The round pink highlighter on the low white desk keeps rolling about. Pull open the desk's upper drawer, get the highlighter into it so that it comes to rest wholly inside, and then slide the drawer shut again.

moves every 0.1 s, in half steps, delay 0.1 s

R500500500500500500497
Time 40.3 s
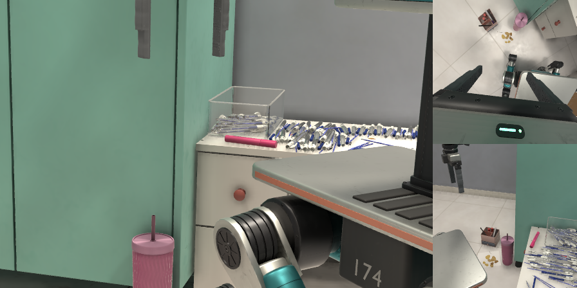C513 R487530545500600500585500552128e530382541

R504506508500502500500
R509516522502506500494
R517532543506510500500
R524548563508516502493
R531562579510520502500
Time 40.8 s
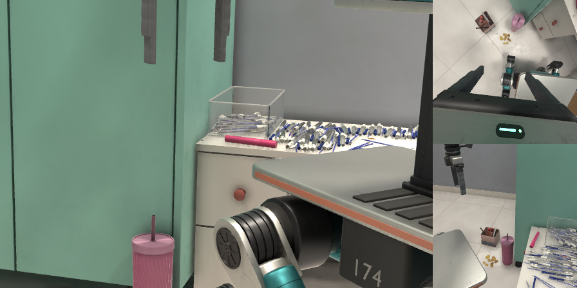C513 R489533550500600502587499549112e529383542

R537570591510522502494
R539572595510524500500
R539572597512524502493
R539574597512524502500
R539574597512524502493
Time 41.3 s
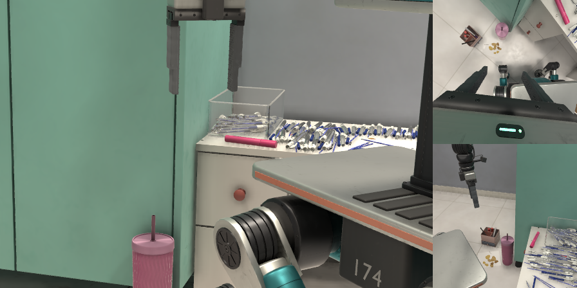C513 R497549570500600509594497533099e522393548

R539574599512524502500
R539572597512524502493
R539572597512522502500
R539572597512524502493
R539572597512524500500
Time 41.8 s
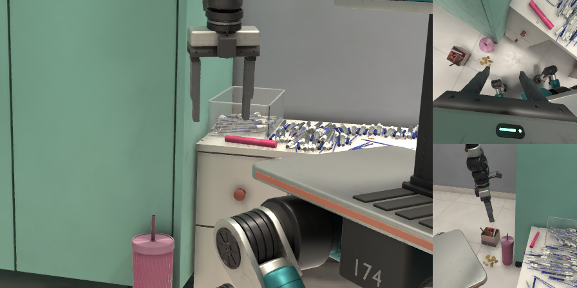C513 R506565592501598517599497515078e516408557

R539574597512524500493
R535576595512524502500
R533578593514526502493
R531582591514526502500
R527586589512524502494
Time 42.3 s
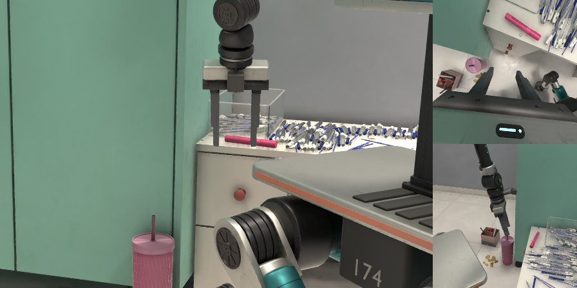C513 R514582613504597526600497495064e514427567

R521588581512522502500
R514588572510520502500
R506578556510518502500
R503560542508514502500
R499538522
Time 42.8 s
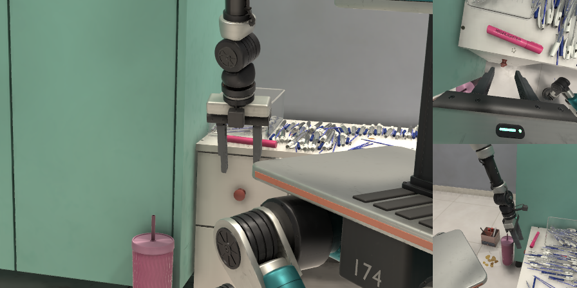C513 R517601629507594532598499479058e515450572

R500518510502504500497
R500506504
hold
R498500500
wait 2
R500502502500500500497
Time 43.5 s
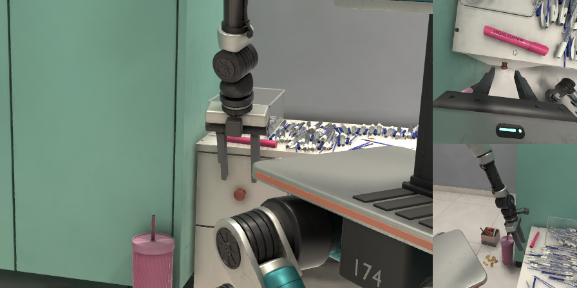C513 R517604631508594533597500476055e515457572

R500516506496500502497
R502532512492500502497
R503550518488500504500
R501558520486500504495
R501554520
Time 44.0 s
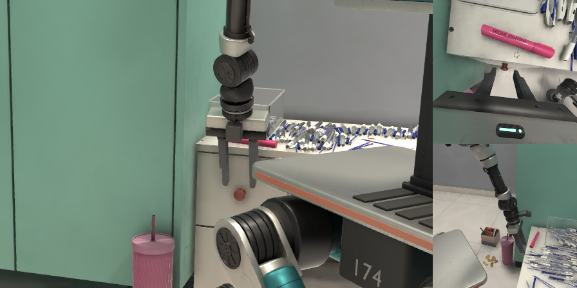C513 R517609633507595529597500476049e519461577

R502544514496500502490
R502530508
hold
R500506502
hold
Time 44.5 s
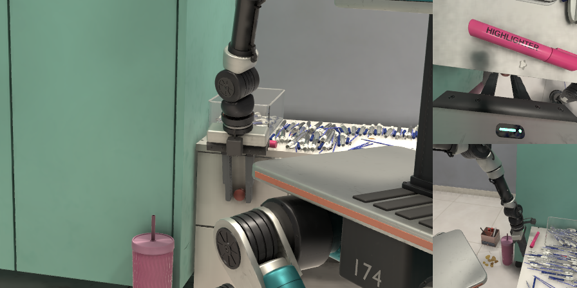C513 R518618636506597525597500476034e526470581

hold
R500500500500500500466
hold
hold
hold
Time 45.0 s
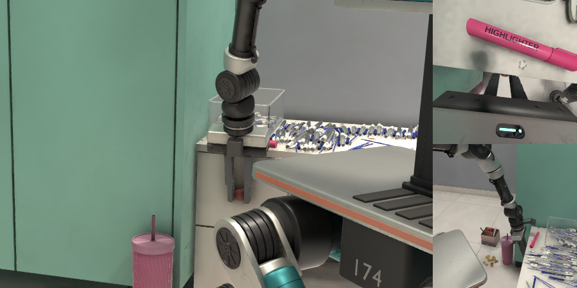C513 R518618636506597525597500476026e526470581

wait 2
R496500490
R493500476
R488500452
R482500431
R477500413
R475500401
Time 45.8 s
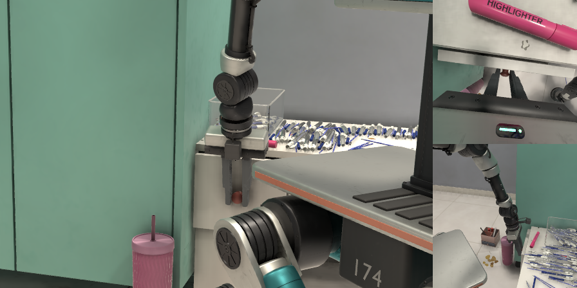C513 R516618629506596526597501476026e522469578

R474500393
R472500391
R472500391
R472500389
R472500391
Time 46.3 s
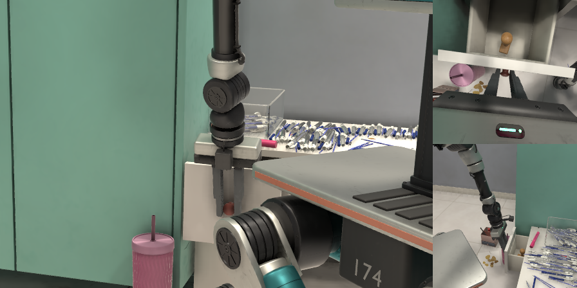C513 R511618607506596526597500476026e511466563

R472500393
R473500403
R477500415
R482500433
R486500451
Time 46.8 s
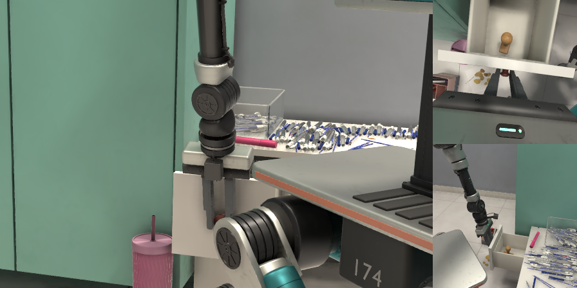C513 R506618588506596526597500476026e503465546

R489500470
hold
R494500490
hold
hold
R496500492498498500516
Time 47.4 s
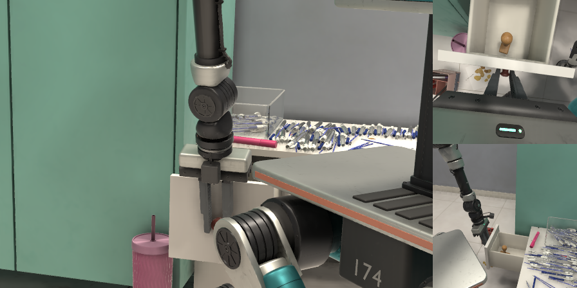C513 R505618583506596526597500476026e501464541

hold
R500500498
hold
R500490500
R500474500
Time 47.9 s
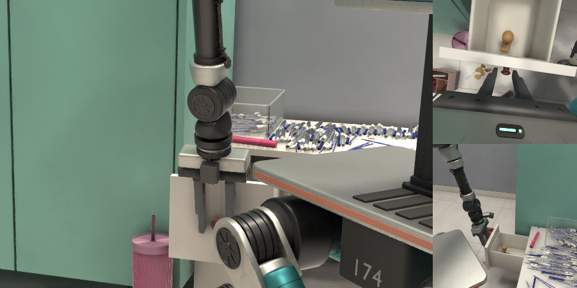C513 R505618582506597525597500477042e501464541

R500448498
R500420498
R500396500
R500382504500498500500
R504378514498486500500
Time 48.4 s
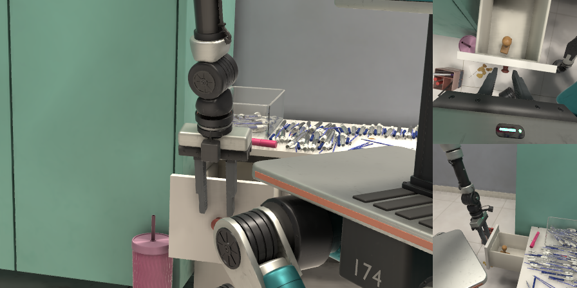C513 R505605582506597525597500477042e500451542

R505380528496466498500
R512394550496454496500
R520412573496450496500
R527434587496448498500e561432594
R531454591494442498500e571450606
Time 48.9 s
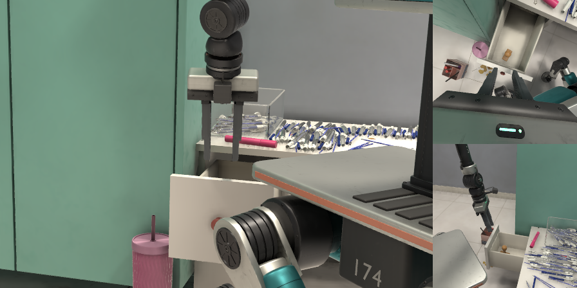C513 R506580590501597524600499501042e506426551

R533468593494436496503e584464617
R535474599494432496500e606470628
R537478605494432498500e632478636
R540480609494434498500
R540482613494436498500
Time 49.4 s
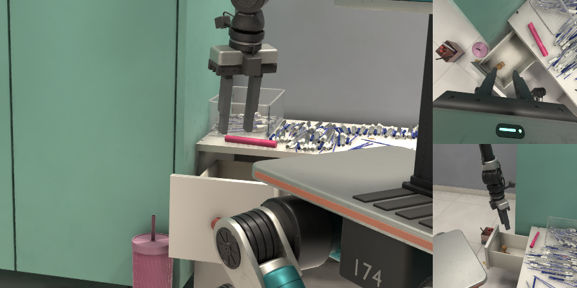C513 R513573611493598518588498547045e526418577

R542482617494436498500
R544482618496440498500e717544607
R544480614496442500500e698558579
R539482597496452500500e650558549
R530486573496462500500e601550527
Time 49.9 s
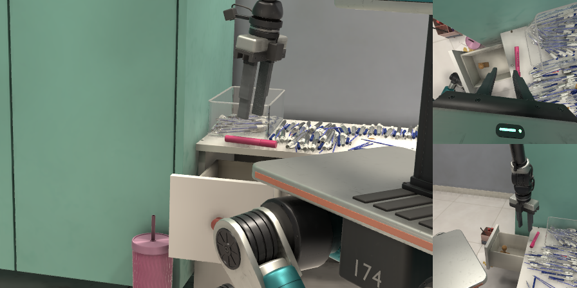C513 R522569636489599509556499583045e568423603

R519492545498476500500
R509496522
hold
hold
hold
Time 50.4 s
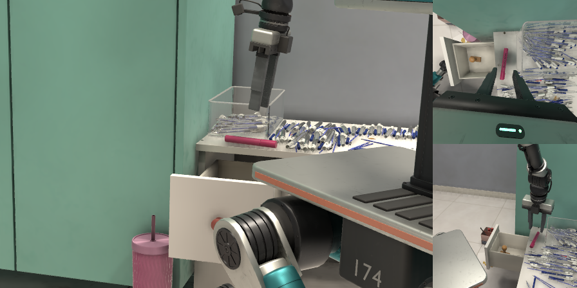C513 R526567646487599505541500591045e581430606

R496518500500498500496
R492538502500498500491
R490564502
R488580504
R488578504
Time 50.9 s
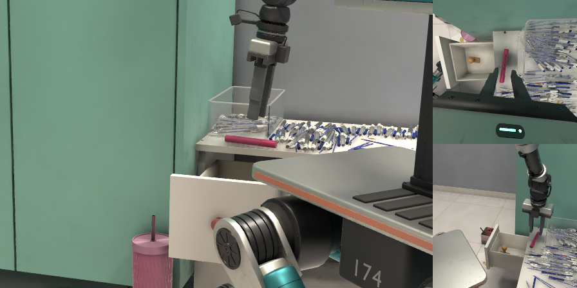C513 R525574646487599505540500592036e580435607

R490568504
R494552504
R496540502502500500490
R496526502
hold
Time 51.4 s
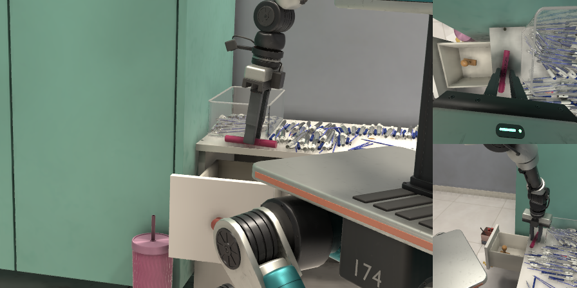C513 R523587647487599505540500592026e576448608

hold
hold
R500504500500500500486
hold
hold
hold
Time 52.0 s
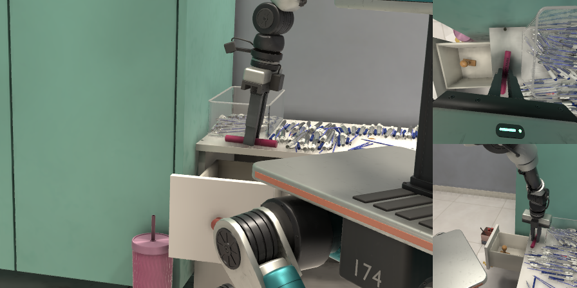C513 R523588647487599505540500592015e575449608

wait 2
R502488500
R502472494
R495450476502500500500e498440498
R486444451504500498500e480418491
R474462425506498498500e443418482
R465490409506500496500
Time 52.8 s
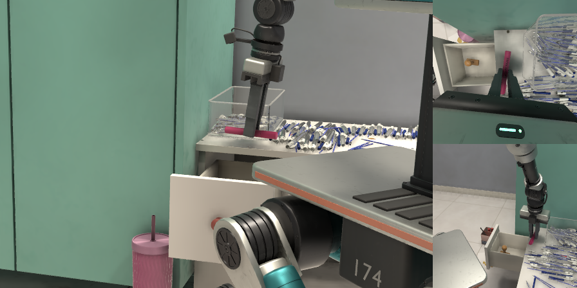C513 R522581643488599507540499592015e574440607

R463522407506500496500
R467538417506500496500
R478540439
R483532459504500498500
R493520480
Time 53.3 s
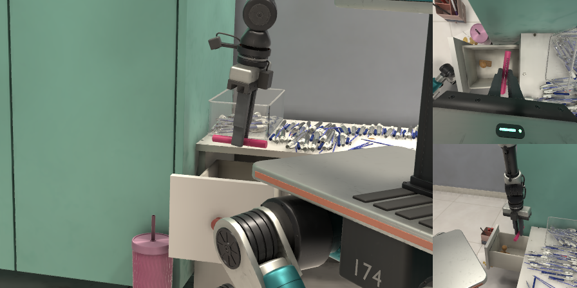C513 R515584625490599511539493592015e549432599

hold
hold
hold
R500518500
R500540500
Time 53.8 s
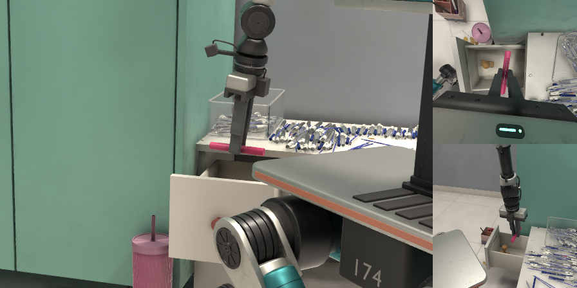C513 R514587623490599513539492592015e542433595

R500572500
R498594500
R500612500
R500616500
R500616500
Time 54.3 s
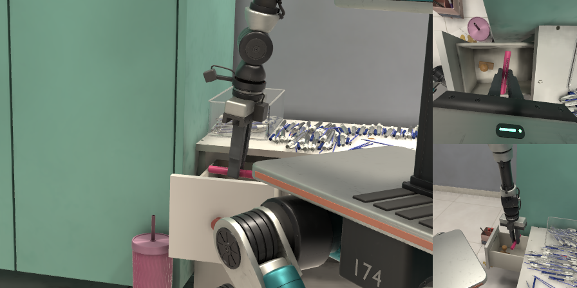C513 R514602622490599512539492592015e541448596

R500610502
R500594500
R500572502
R500554500
R500540502
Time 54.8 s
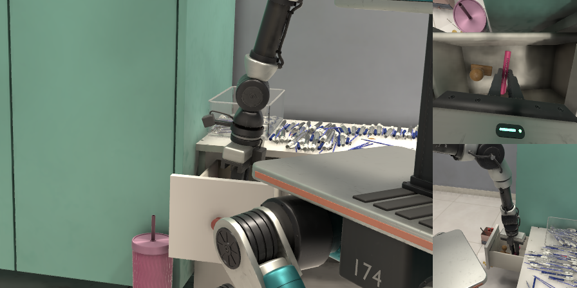C513 R514625622491599512539493592015e545472594

R500526500
R500514502500500500508
hold
hold
hold
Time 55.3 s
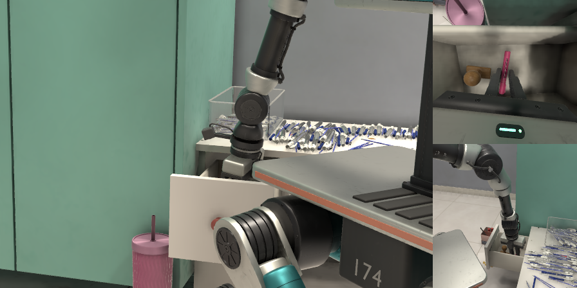C513 R514630623490599512539492592023e548479593

hold
hold
R500484500
R500460500
R498424502
R498400498502500500497
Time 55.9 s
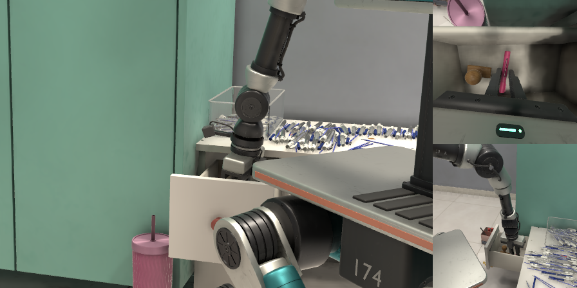C513 R514628623490599512539493592023e546476594

R494382486502498498500
R493378470504498496495
R490388450508494492500
R484398433512492490495
R479406421516490489500
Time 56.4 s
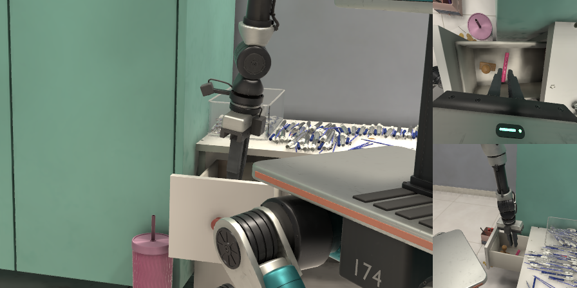C513 R513604618491598515538489592016e529449587

R475412413518490489497
R473430401520490487500
R472452391520490487494
R474484385520488487500
R474512387520488489500
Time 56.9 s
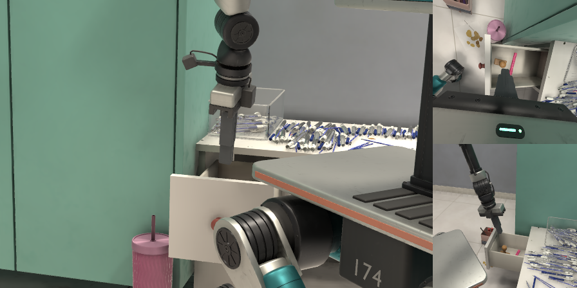C513 R508586598498596528529474592000e502436546

R479554409516490491500
R486586438510494494500
R497598474
R502590500
R507562524
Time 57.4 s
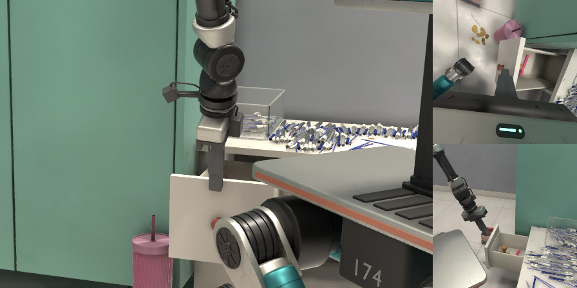C513 R504598581502593538521463590000e497453516

R511534542500500500500
R514512560
R517504577
R523502599e509510582
R526502613
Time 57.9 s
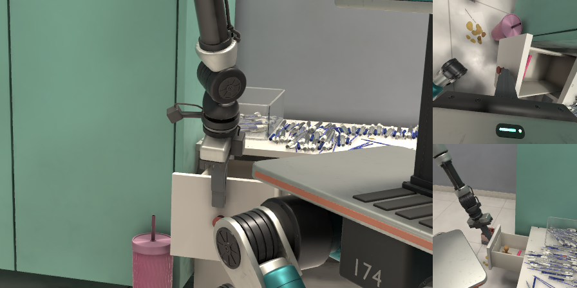C513 R506606590502593538521463590000e498461525

R528502621
R530500627
R530500627
R530500627
R528500619
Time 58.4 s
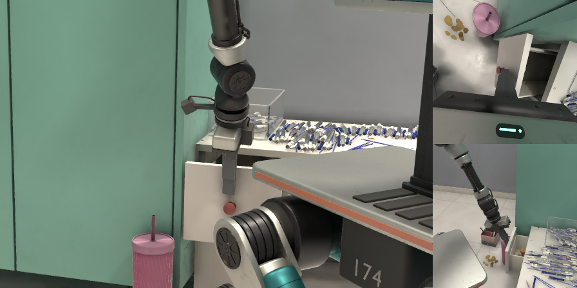C513 R511606614502593537521463591000e503462548

R524498609
R519498587
R516498569
R512498552
R510498546
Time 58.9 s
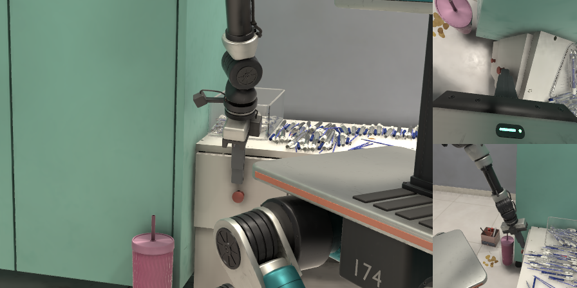C513 R516606635502593537521463591000e514461570

R507498532
R505498526
hold
hold
R502494514
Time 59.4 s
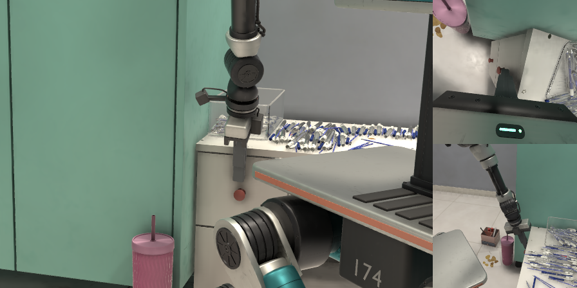C513 R517606637502593536522465591000e518460575

R498488498506498500515
R493474472
R488456450506500498540
R480442429504500498536
R479440419502500498540
